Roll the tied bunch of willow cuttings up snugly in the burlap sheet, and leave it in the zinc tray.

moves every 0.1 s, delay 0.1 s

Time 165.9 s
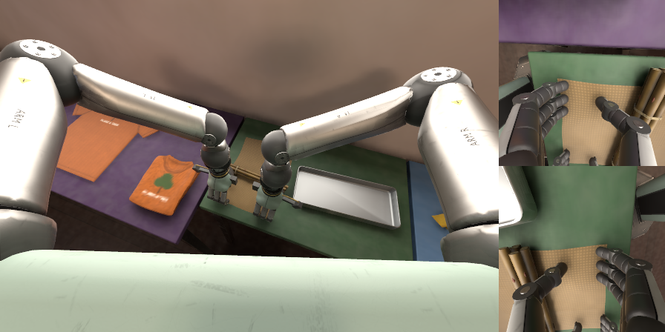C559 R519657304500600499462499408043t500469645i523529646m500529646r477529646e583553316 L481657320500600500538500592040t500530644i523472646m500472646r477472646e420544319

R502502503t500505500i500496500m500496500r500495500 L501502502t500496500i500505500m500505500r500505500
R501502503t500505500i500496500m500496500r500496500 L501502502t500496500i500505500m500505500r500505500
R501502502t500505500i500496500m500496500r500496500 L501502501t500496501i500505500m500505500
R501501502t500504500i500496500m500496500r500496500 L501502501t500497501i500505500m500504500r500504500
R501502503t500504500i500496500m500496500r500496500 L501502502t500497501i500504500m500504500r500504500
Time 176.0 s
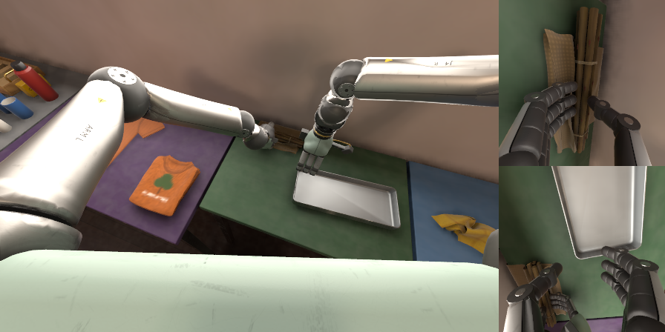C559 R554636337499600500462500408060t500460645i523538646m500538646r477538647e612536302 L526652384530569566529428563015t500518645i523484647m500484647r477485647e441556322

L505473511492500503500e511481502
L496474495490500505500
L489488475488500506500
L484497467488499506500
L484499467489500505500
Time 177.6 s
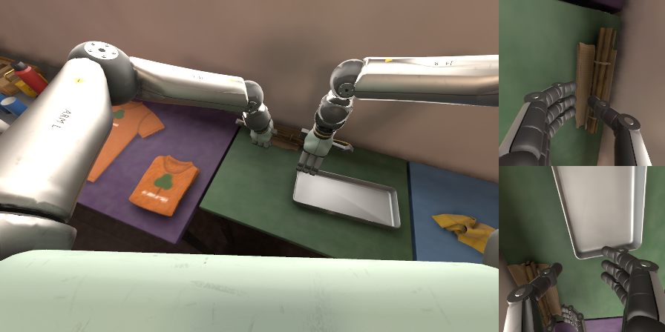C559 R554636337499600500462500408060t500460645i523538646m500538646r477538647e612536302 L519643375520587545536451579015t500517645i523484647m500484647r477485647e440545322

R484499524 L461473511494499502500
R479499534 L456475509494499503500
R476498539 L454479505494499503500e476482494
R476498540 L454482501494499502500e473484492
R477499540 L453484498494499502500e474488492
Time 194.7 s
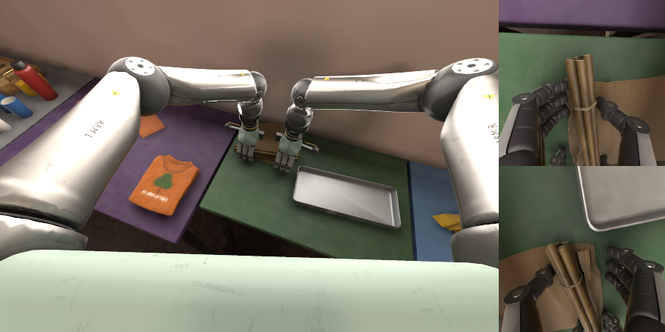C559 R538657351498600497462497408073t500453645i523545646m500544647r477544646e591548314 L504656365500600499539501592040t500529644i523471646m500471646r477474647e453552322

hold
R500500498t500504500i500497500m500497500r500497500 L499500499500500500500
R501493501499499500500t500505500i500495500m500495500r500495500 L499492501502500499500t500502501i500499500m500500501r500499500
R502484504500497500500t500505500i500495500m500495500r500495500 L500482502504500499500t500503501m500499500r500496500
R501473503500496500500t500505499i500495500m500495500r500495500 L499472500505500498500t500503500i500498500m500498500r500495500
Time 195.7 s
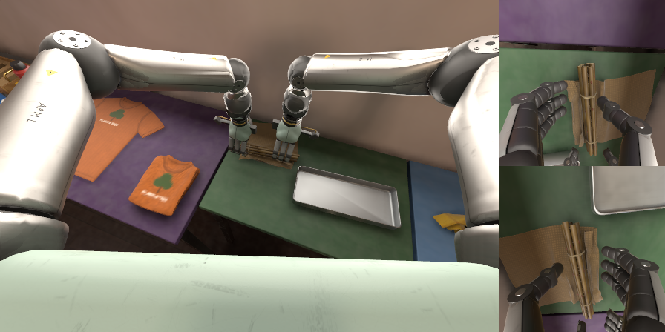C559 R533643356499600498472497404058t500462644i523538647m500538647r477538647e588541314 L496642362505599514538485591045t500532645i523469646m500469647r477469647e434542322

R472498510502496499500t500501500i500498500m500498500r500498500 L471492487506500497500
R476498509501497500500t500499500 L475493488505500498500
R481498507501497500500t500497501 L481494490504500498500
R488499505501498500500 L487496493503500499500e484497494
Le495497498
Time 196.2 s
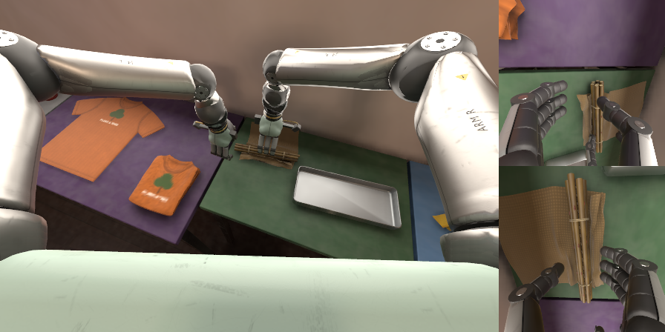C559 R520642361500600500478500402055t500463645i523536646m500536647r477536646e574541318 L483638357510597524537474589046t500533645i523469646m500469647r477469647e413540316

L499499499
hold
R501499499
hold
hold
L501499499
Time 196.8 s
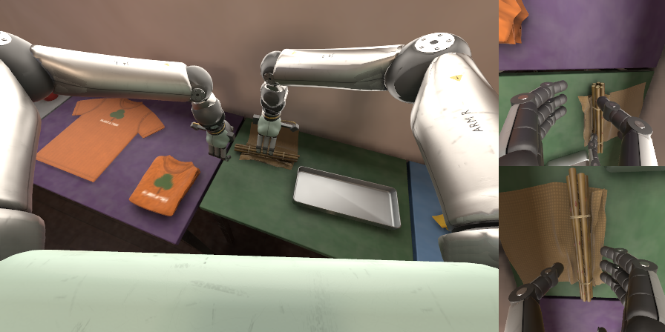C559 R519643361500600500479500402056t500462645i523536647m500536647r477536646e572541318 L482639357510597524537474589046t500533645i523469646m500469647r477469647e411539315

R501499499 L502499499
hold
hold
hold
R501511502
R502523506
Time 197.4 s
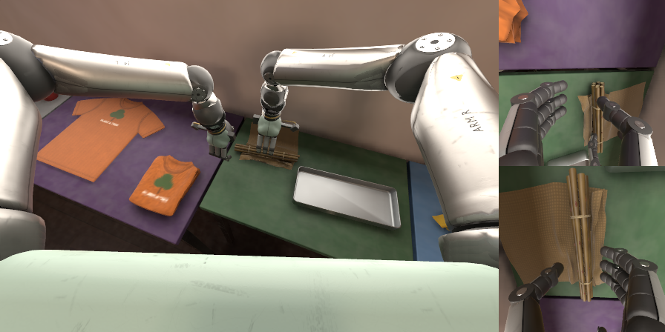C559 R519643361500600500479500402056t500462645i523536647m500536647r477536646e572541318 L482639357510597524537474589046t500533645i523469646m500469647r477469647e412539315

R502525504
R501520501
R501515498
R501509498
R501504499
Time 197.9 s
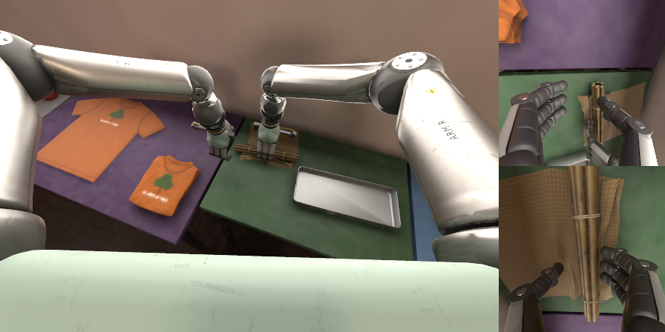C559 R520654363500600500479500402056t500462645i523536647m500536647r477536647e569549318 L482639357510597524537474589046t500533645i523469646m500469647r477469647e412539315

hold
hold
hold
hold
R500499498t500501500i500499500m500499500
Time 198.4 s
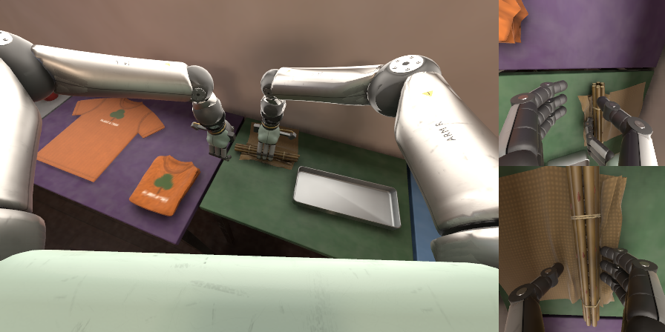C559 R520656363500600500479500402056t500462645i523536647m500536647r477536647e569550318 L482639357510597524537474589046t500533645i523469646m500469647r477469647e412539315

R500499497t500504500i500496500m500496500r500496500
Rt500508500i500492500m500492500r500492500
Rt500511500i500490500m500490500r500490500
Rt500512500i500489500m500488500r500488500
Rt500512500i500488500m500488500r500488500
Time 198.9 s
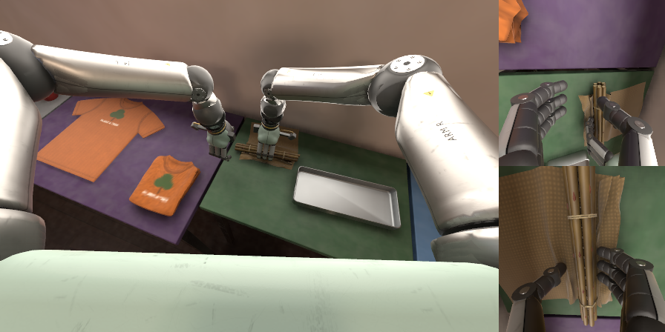C559 R520656363500600500479500402043t500468645i523530647m500530647r477530647e570549318 L482639357510597524537474589046t500533645i523469646m500469647r477469647e412539316

Rt500505498i500497499m500497499r500498499
Rt500514496i500493498m500493498r500494498
Rt500522492i500489497m500489497r500489497
R500500498t500522492i500488497m500488497r500488497
hold
hold
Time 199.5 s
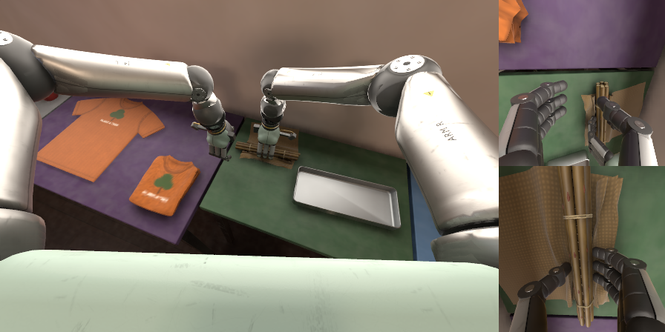C559 R520656363500600500479500402030t500475645i523523647m500523647r477523647e570550318 L482639357510597524537474589046t500533645i523469646m500469647r477469647e412539315

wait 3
R501499499
hold
hold
R502487503500503500500 L503501497501500499500t500497500i500503500m500504500r500504500
R506477509500506500500 L506502495503500498500t500493500i500506500m500507500r500507500
R513481522500509500500 L508503493504500498500t500490500i500510500m500510500r500510500
R518492534500510500500 L509504493505500499500t500489500i500511500m500511500r500511500
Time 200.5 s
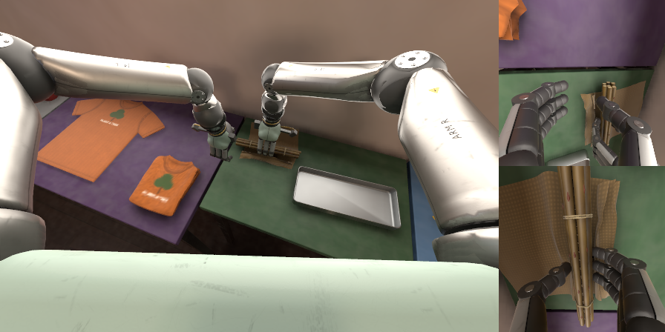C559 R521651365500600500474500403030t500475645i523523647m500523647r477523647e570547318 L483639356511596526537472589040t500530645i523472646m500472647r477472647e411540315

R518504533500508500500 L509505493505500499500t500498500i500501500m500501500r500501500
R514511524501506500500 L509505493504500498500t500491498i500504499m500505499r500505499
R507514512 L507503494503500498500t500498500i500502500m500503500r500503500
R503512503 L505502495503500499500t500496500i500504500m500505500r500505500
R500506498 Lt500498501i500504501
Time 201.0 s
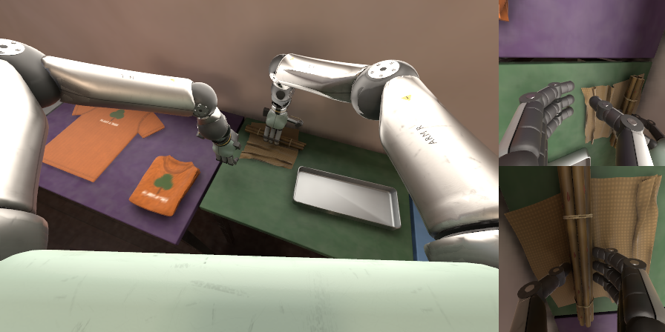C559 R528654379500600500462500408030t500475645i523523647m500523647r477523647e562552318 L488642353514593533536464586020t500520644i523481646m500482646r477481646e412543315

Lt500496499i500502500m500502499r500503499
L501499499t500487496i500506498m500507498r500507498
Lt500499500i500501500m500501500r500501500
Lt500495498i500504499m500503499r500503499
Lt500505502i500499501m500497501r500497501
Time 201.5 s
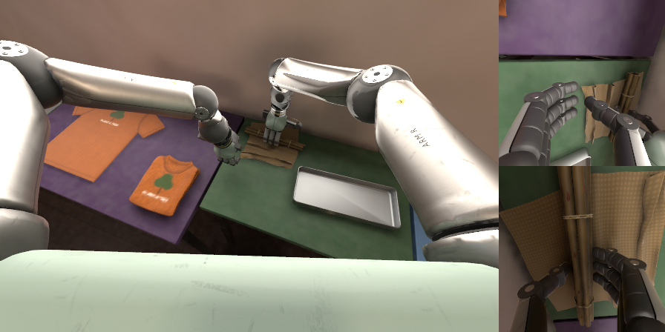C559 R528656380500600500462500408030t500475645i523523647m500523647r477523647e561554318 L489642353514593534536463586007t500512643i523486646m500487645r477487645e412543316

L509501498502500499500
R501500498 L524504497505500498500i500498501
L538506496507500497500
L547508495509500497500e538513512
L549512497509500497500e542515511
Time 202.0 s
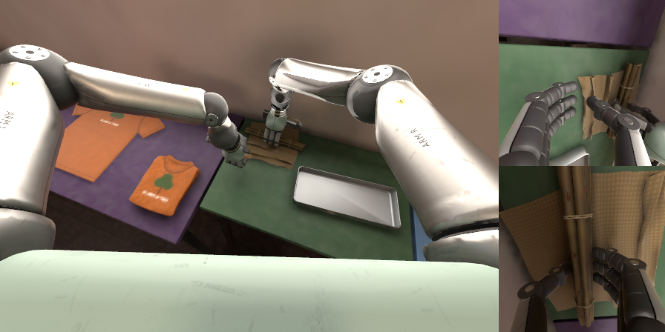C559 R528656380500600500462500408030t500475645i523523647m500523647r477523647e561554318 L498644352517590540535457583014t500516645i523485647m500485646r477485646e419546318

L545517503508500497500e539519507
L532520508506500497500
L517519512
R500500498 L505513510
L500505504
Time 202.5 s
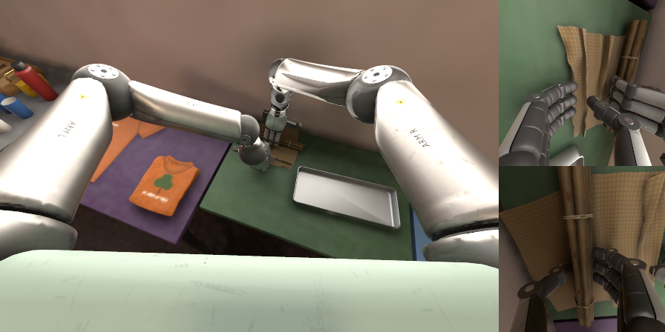C559 R528656380500600500462500408030t500475645i523523647m500523647r477523647e560554318 L518654355521584550532446577014t500517645i523485647m500485646r477484646e436556321

Lm500498501
L499501499
Li500497501m500496502
L498497497501500500500
L497490494504500499500i500496501m500496502
L498487497507500497500m500497501
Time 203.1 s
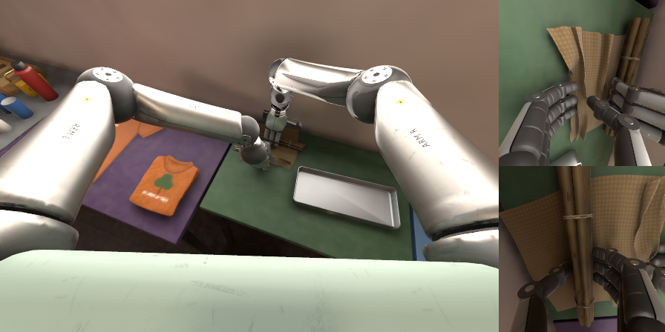C559 R528656380500600500462500408030t500475645i523523647m500523647r477523647e561554319 L518654356521583551532445577014t500517645i523486646m500485647r477485646e436556321

L500489503509500496500i500499500m500500499
R500501499 L502495507508500497500i500501500m500501499
L503503508
L502509505m500501500
L501510502
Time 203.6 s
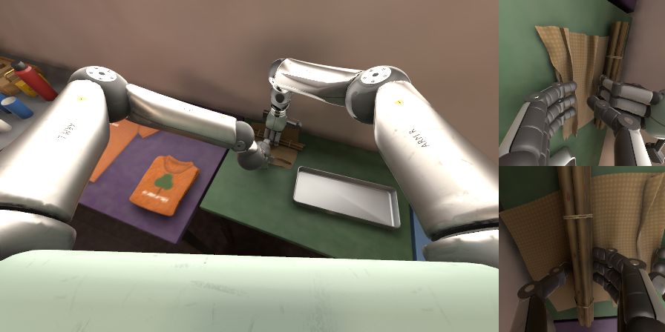C559 R528656380500600500462500408030t500475645i523523647m500523647r477523646e561554319 L519651359525576561529434570015t500517645i523484647m500484647r477484646e434556321

L500508499
hold
hold
hold
Lm500497500
L499502499498500500500i500498500m500497501
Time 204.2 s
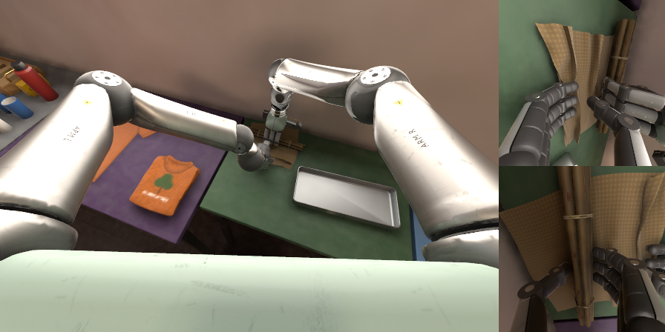C559 R528656380500600500462500408030t500475645i523523647m500523647r477523646e560554319 L519654359525576561529434570013t500517645i523486646m500486646r477485646e435558321

L498502497495500502500m500496501r500499501
L498501495493500503500i500497501
L498501495493500503500
L498500495493500503500i500497501m500500501
L498500494492500503500i500499500m500501500
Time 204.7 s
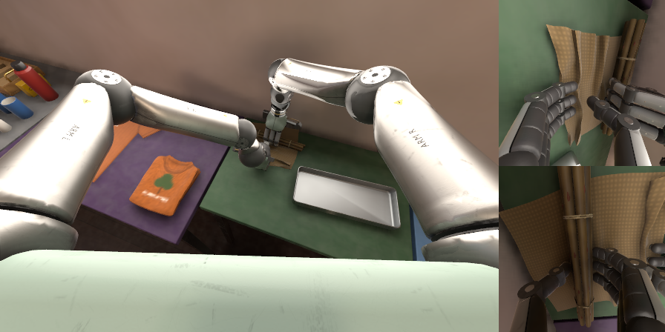C559 R528656380500600500462500408030t500475645i523523647m500523647r477523646e560554319 L518655357522581554531442575015t500517645i523484647m500484647r477484647e435557321

L498501494493500503500i500501500
L498501494
L498501493m500499500
L497501493i500499500
L497501493
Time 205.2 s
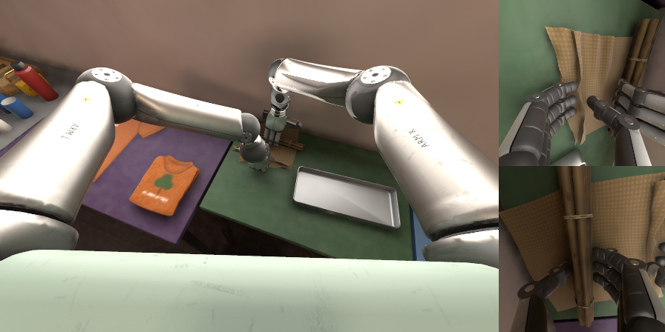C559 R528656380500600500462500408030t500475645i523523647m500523647r477523646e560554319 L517655354519587546533450580014t500517645i523486646m500485646r477486647e436557321

L497501493r500498499
L497501493i500498501m500498501r500498500
L497501493i500497501m500497501
L497501494r500498501
Li500496501
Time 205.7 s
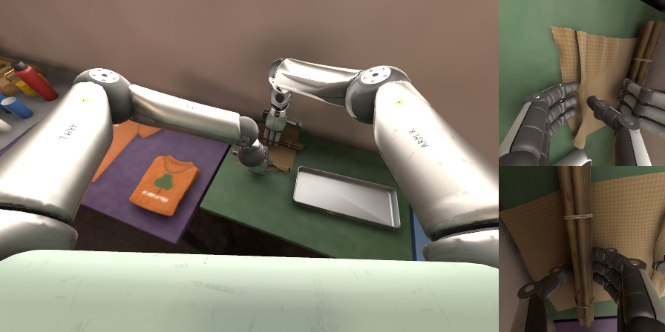C559 R528656380500600500462500408030t500475645i523523647m500523647r477523647e560554319 L516656351519587546534450580013t500517645i523486646m500486646r477485646e435557321

L500501498m500496501
hold
Li500495501
L499501497499500500500i500495502m500496502r500498501
L498501493497500501500
L496501490496500502500i500495502m500495502
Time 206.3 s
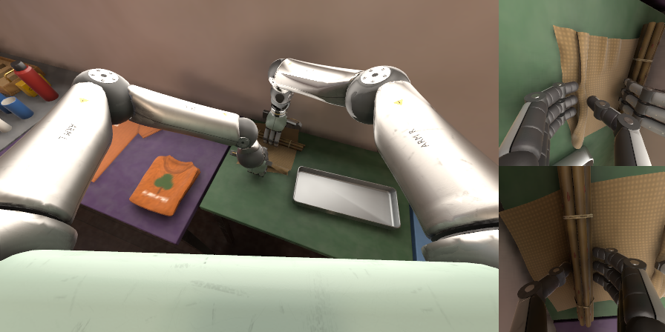C559 R528656380500600500462500408030t500475645i523523647m500523647r477523646e560554319 L515656350519587546534450580014t500517645i523486646m500485646r477485646e435557321

L496501489496500502500
L496501489496500502500
L496501489496500502500i500496501
L496501489496500501500
L496501488i500496501
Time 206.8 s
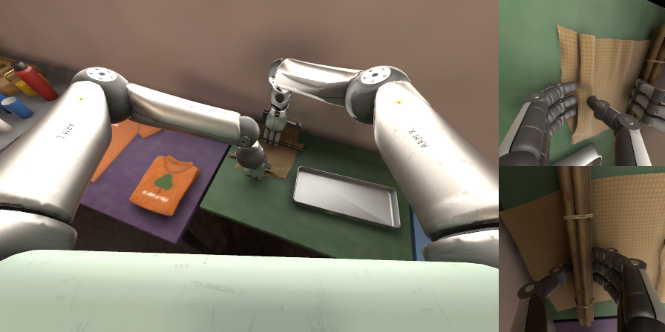C559 R528656380500600500462500408030t500475645i523523647m500523647r477523646e560554319 L513656345516591539535458583014t500517645i523484647m500485647r477485647e435556321

L496501488
L495501488m500496501
L496501491
hold
hold
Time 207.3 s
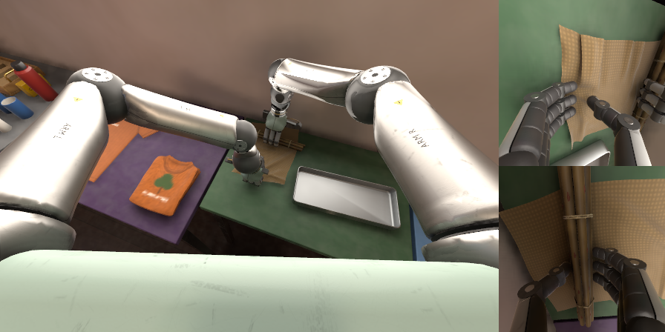C559 R528656380500600500462500408030t500475645i523523647m500523647r477523647e560554319 L511656340516591537535459584015t500517645i523484647m500484647r477484647e433556321

Li500497501
hold
R500497498
R500491498 L500502499
R500484497 L499502497
R499479496 L498501494r500498500
R497482492 L496501489
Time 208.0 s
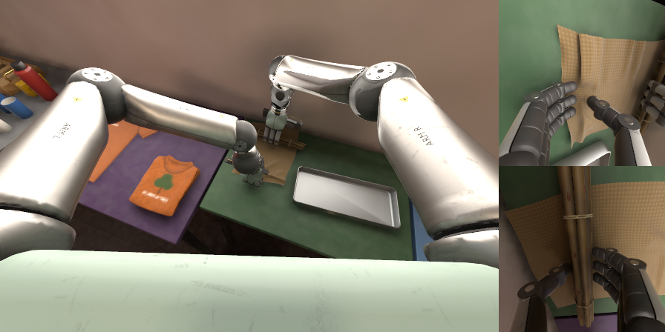C559 R528653379500600500462500408030t500475645i523523647m500523647r477523647e562552319 L510656339516591537535459584015t500517645i523484646m500485647r477485647e433556321

R495488488e506489501 L494501484
R492494482 L491501478
R489496475499500500500 L489501473
R487498470 L488501469m500496501
R485499467 L487501468r500499501
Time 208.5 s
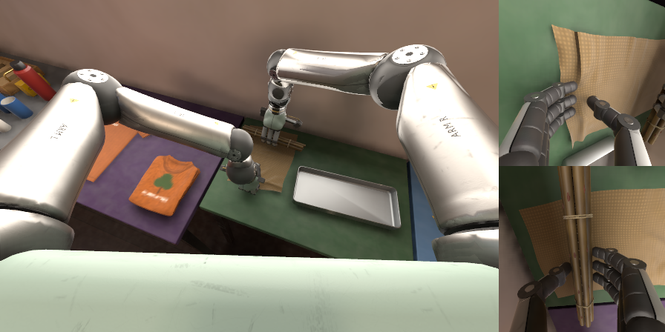C559 R525647372500600500462500408030t500475645i523523647m500523647r477523647e568545318 L507655330516591537535459584015t500517645i523484647m500484647r477484646e430557320

R485499467 L487501469
R485499468 L488501471r500500501
R486499471 L490501474e504502499
R488499474 L492501479
R492499481 L494501486
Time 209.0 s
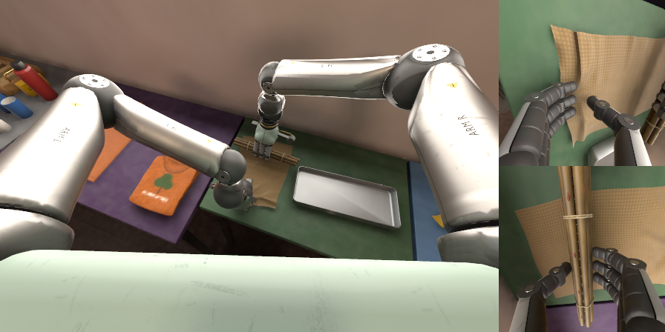C559 R517647355500600500462500408030t500475645i523523647m500523647r477523647e574545318 L500656314516591537535459584015t500517645i523484647m500484647r477485647e430559320

R495500487 L497501491i500497501m500497501
R497499493 L498501494r500498500
R499499497
R500499498
hold
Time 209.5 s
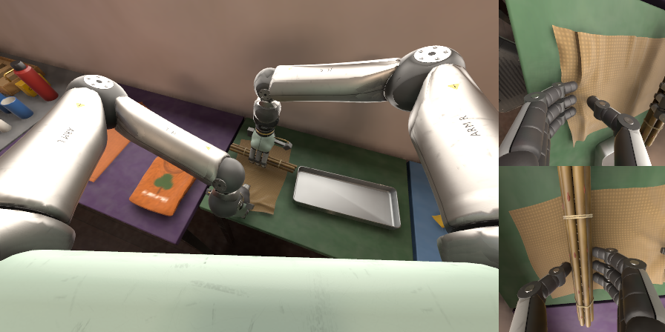C559 R514647349500600500462500408030t500475645i523523647m500523647r477523647e574546318 L498656310516591537535459584015t500517645i523484646m500484646r477484646e431559320

hold
L500485500497499502500t500504500i500493501m500493501r500494500e502483504
L496471502493498503500t500508500i500488501m500488500r500490500e500461504
L483470507490497504500t500510500i500490500m500490500r500490500e479458499
L467476512488497504500t500511500i500492499m500492499r500491500e455468491
L458482515487497504500i500496499m500496500r500495500e447478485
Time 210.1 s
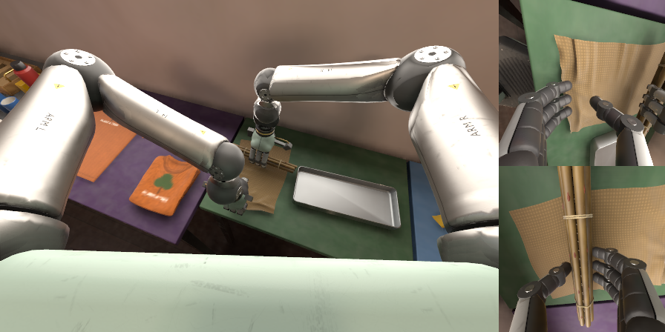C559 R514648349500600500462500408030t500475645i523523647m500523647r477523647e574546318 L495648312511595529534469589030t500523645i523475647m500475647r477476647e428547321

L454485516487497504500
L456486516489497504500
L457488515489497504500
L464490513490497504500
L472492511493498503500
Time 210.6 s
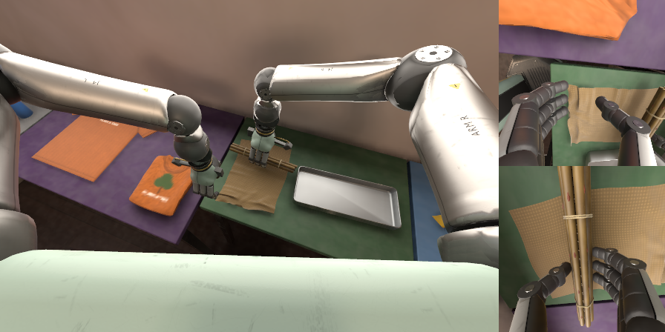C559 R514647349500600500462500408030t500475645i523523647m500523647r477523647e575546318 L471639320503600507531492595042t500531645i523471646m500471647r477471647e402537311

L486496505496499502500
L496498501
hold
hold
hold
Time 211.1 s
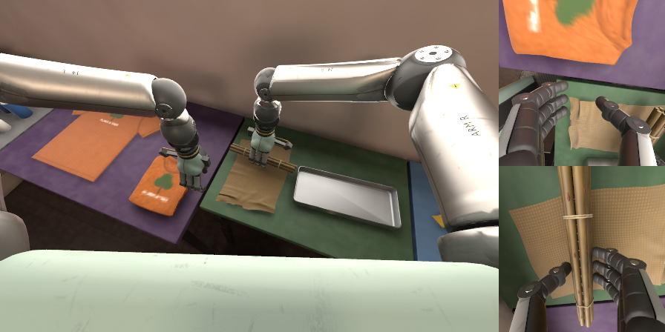C559 R514647349500600500462500408030t500475645i523523647m500523647r477523647e575546318 L463637323500600500529500596042t500531645i523471646m500471647r477471647e397536308

hold
R495501486500498500500
R489504472500495500500
R487508467501493500500e495503502
R488512469500493500500
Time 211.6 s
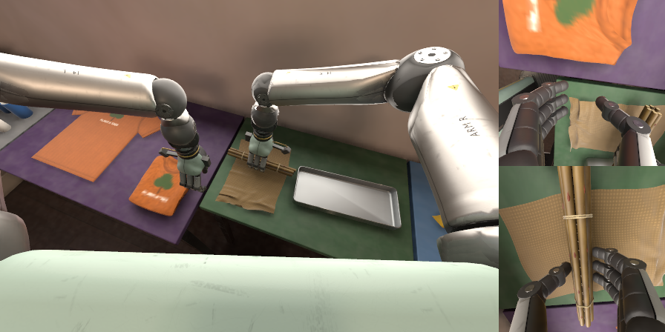C559 R512648343500600500465500406030t500475645i523523647m500523647r477523647e575547318 L463637323500600500529500596042t500531645i523471646m500471647r477471647e397536308

R493515481500496500500
R497515493
R500509498
hold
hold
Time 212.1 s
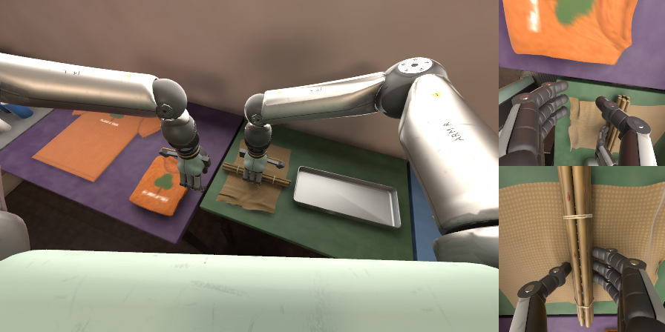C559 R508655335500600500471500404030t500475645i523523647m500523647r477523647e572550318 L463637323500600500529500596042t500531645i523471646m500471647r477471647e398536308

hold
Rt500511497i500494499m500494499r500494499
Rt500501500i500499500m500499500r500499500
Rt500499500i500501500m500501500r500501500
hold
Rt500499500i500501500m500502500r500502500
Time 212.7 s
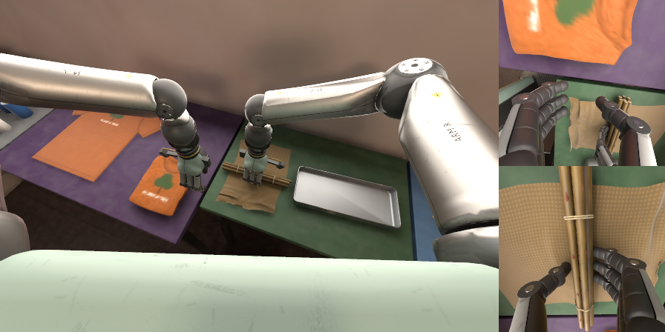C559 R508656334500600500471500404031t500474645i523524647m500524647r477523647e572551318 L463637323500600500529500596042t500531645i523471646m500471647r477471647e398536308

Rt500499500i500502500
Rt500495500i500505500m500505500r500505500
Ri500505500m500505500r500505500
hold
hold
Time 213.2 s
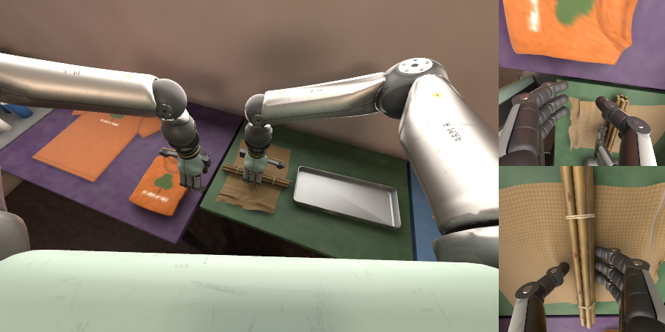C559 R508656335500600500471500404040t500471645i523529647m500528647r477528647e573551318 L463637323500600500529500596042t500531645i523471646m500471647r477471647e398536308

hold
hold
hold
hold
R501492499 L505502498
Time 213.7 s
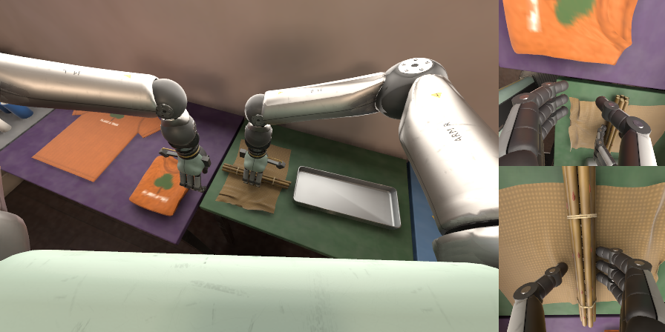C559 R508656335500600500471500404043t500469645i523530647m500530647r477530647e572551318 L463637323500600500529500596042t500531645i523471646m500471647r477471647e397536308

R502478497 L512506496
R505473487 L519510494
R510480471 L525514493
R515489460 L528517493
R517496455499500500500 L528518492e530511514
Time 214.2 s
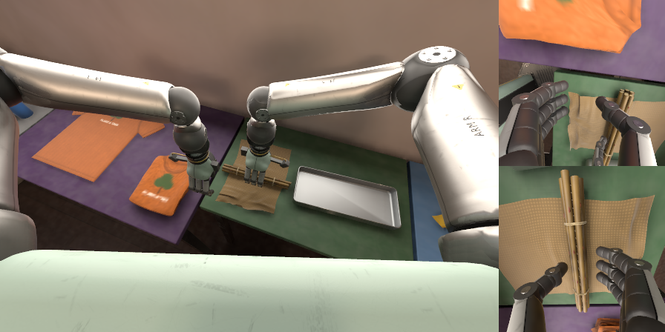C559 R511647329500600500471500404043t500469645i523530647m500530647r477530647e578546318 L470641321500600500529500596042t500531645i523471646m500471647r477471647e405539312

R516505457 L524519494500500500500
R514515463e511509497 L516522495
R509521475 L509520497
R503522488 L503516498
R500517497 L500510499500500500500
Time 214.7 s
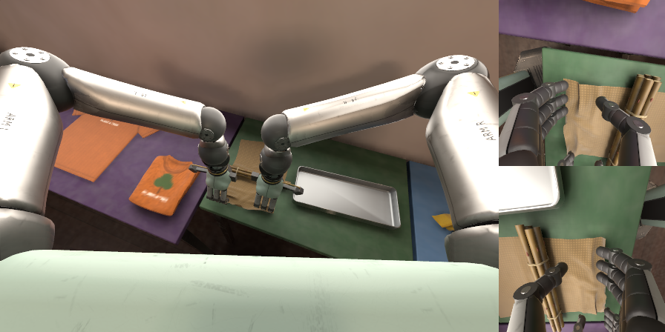C559 R518651309500600500471500404043t500469645i523530647m500530647r477530647e584549316 L481653319500600499529501596042t500531645i523471646m500471647r477471647e416547318

R500507499
L500500499
hold
hold
hold
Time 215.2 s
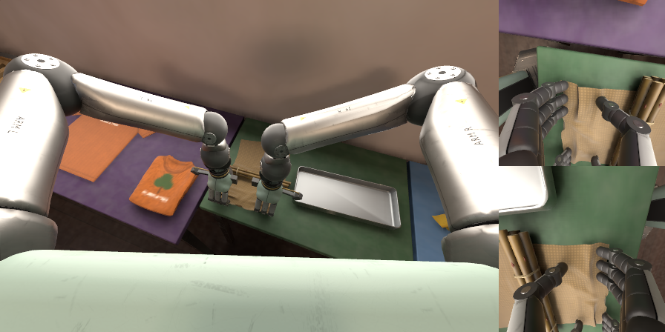C559 R518656308500600499471499404043t500469645i523530647m500530647r477530647e584552316 L481656319500600499529501596042t500531645i523471646m500471647r477471647e417549318

R500500500
R500499501
R500499500
hold
hold
R500500499 L502499499
